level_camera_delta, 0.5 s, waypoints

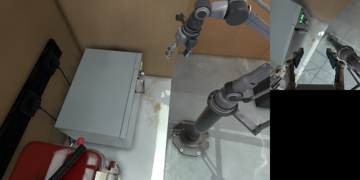R 146 592 497, -18 98 6, 95 15 27, 74. Camera 1025, -6 87 48, 100 6 0

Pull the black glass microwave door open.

R469556505512451508478
